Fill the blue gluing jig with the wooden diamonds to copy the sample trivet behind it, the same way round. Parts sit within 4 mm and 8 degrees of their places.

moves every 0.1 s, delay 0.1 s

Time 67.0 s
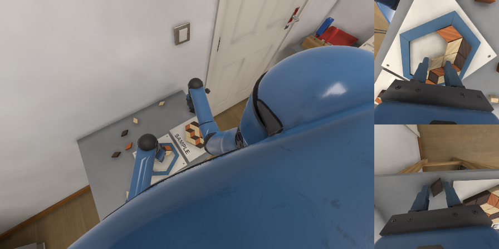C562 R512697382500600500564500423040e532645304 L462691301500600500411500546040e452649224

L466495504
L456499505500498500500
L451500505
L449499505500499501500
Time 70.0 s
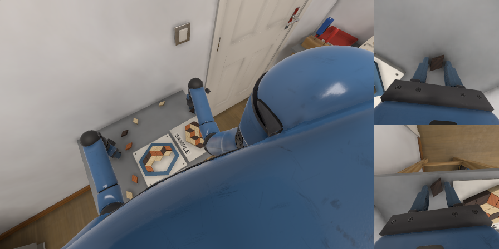C562 R512697382500600500564500423040e532645304 L401697307500600500410500543040e439646237

hold
hold
L501492500500498500500
L502479499500493500496
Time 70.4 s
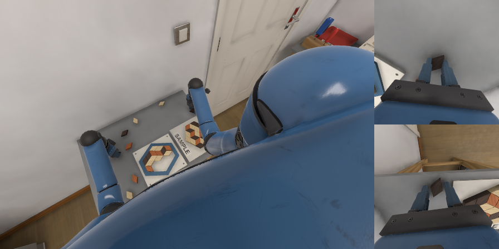C562 R512697382500600500564500423040e532645304 L401696307500600500409500542026e439646237

L509474497500488500500
L521481494499485500500
L532490490499484500500
L538496488500483499500
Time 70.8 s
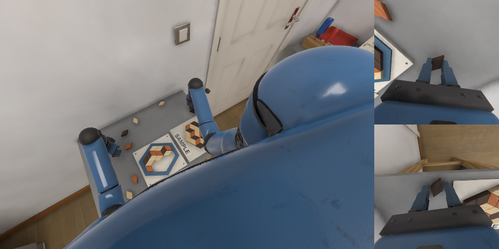C562 R512697382500600500564500423040e532645304 L410688304499600500402500522026e442647233

L539499488500483499500
L539500488500483500500
L540500488500483500500
L540500489500483499500
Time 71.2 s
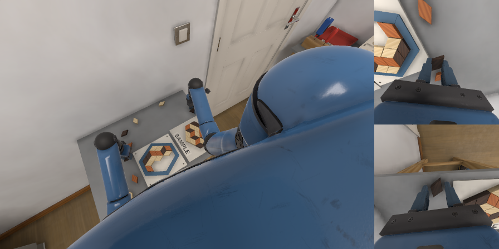C562 R512697382500600500564500423040e532645304 L427687299499600500400499495026e448649225

L539500489500483499500
L540500488500483499500
L540500488500483499500
L539500488500483499500
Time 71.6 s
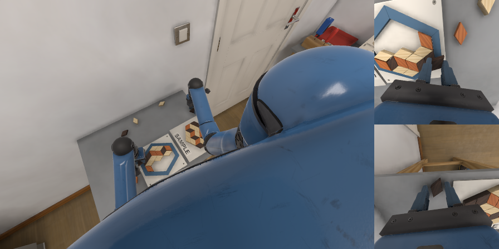C562 R512697382500600500564500423040e532645304 L445687294500600500405500469026e450650217

L536501489500482499500
L530502492500483499500
L520502495500487499500
L508501498
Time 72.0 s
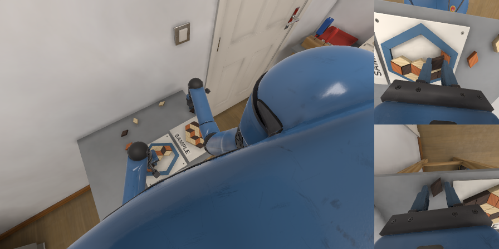C562 R512697382500600500564500423040e532645304 L458688291500600500415500447026e451650214

L501501500500498500500
L500500500
hold
hold
L500502500
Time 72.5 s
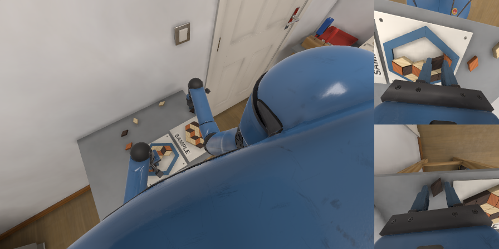C562 R512697382500600500564500423040e532645304 L458688290500600500416500446026e451650213

L500505500
L500508500
L500509500
L498507501
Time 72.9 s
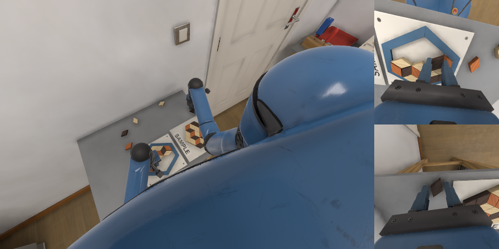C562 R512697382500600500564500423040e532645304 L458691291500600500416500446026e451650213

L497503501
L498502501
L499503500
hold
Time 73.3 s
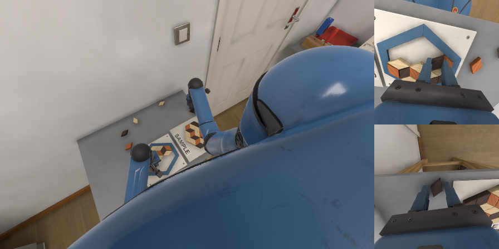C562 R512697382500600500564500423040e532645304 L458693291500600500416500446026e451650213

hold
L500500500
hold
L500500500500501500514
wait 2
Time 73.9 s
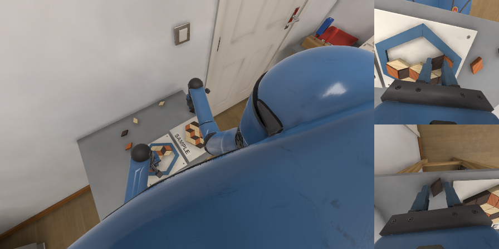C562 R512697382500600500564500423040e532645304 L457693291500600500415500447026e451650213

hold
hold
hold
L500498500500499500500
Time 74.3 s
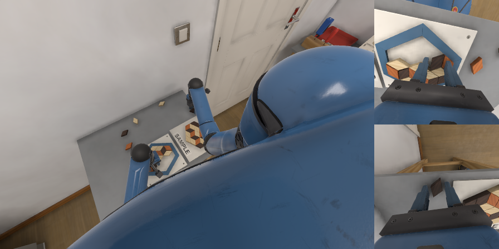C562 R512697382500600500564500423040e532645304 L457693291500600500415500447040e451650213

L499492499500495500500
L497487498500491500500
L488490492500488500500
L479496486500486500500
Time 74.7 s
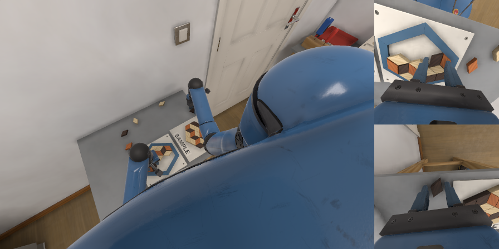C562 R512697382500600500564500423040e532645304 L455689289500600500423500437040e450650212

L472499481500485500500
L469499480500485500500
L469500479500485500500
L470501480500485500500
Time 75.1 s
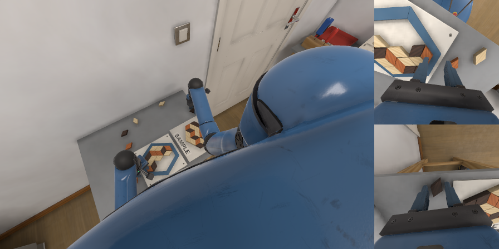C562 R512697382500600500564500423040e532645305 L441689280501600500442501419040e452649204

L474503483500485501500
L480505487500486501500
L489503493499491501500
L496501498
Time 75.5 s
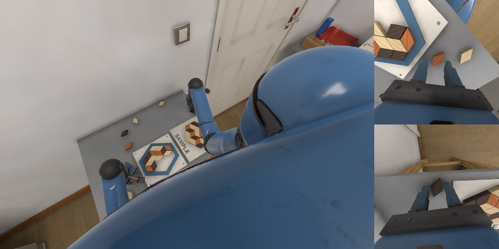C562 R512697382500600500564500423040e532645305 L433690275500600500456500410040e455648200

hold
hold
L501505500500498500500
L501511500500496500500
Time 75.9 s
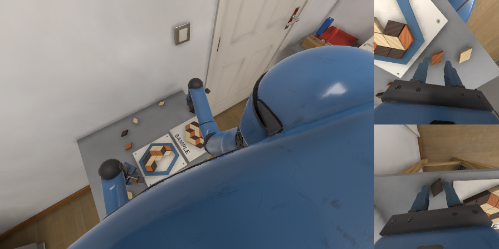C562 R512697382500600500564500423040e532645304 L433692275500600500458500409040e455648200

L501513500
L500511500
L500508500
L500506500
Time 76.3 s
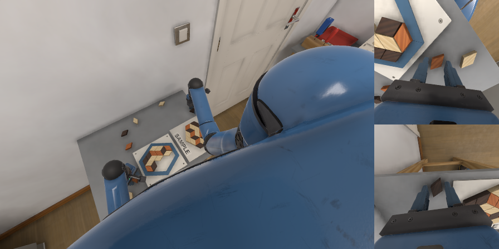C562 R512697382500600500564500423040e532645304 L433696275500600500459500409040e455648199

hold
hold
hold
L500500499500499500483
hold
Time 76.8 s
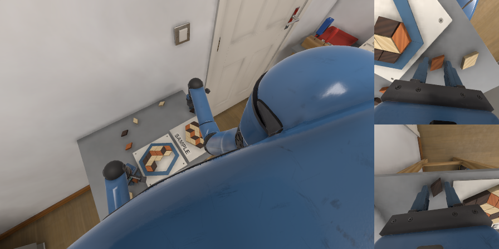C562 R512697382500600500564500423040e532645304 L433697275500600500460500409040e455648199

hold
hold
hold
hold
L501492501501499500496
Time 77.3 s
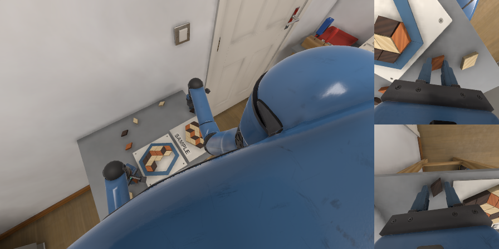C562 R512697382500600500564500423040e532645304 L433697275500600500460500408026e455648199

L502478501501495500500
L509474505500491500500
L521481513499489500500
L532490520499488500500
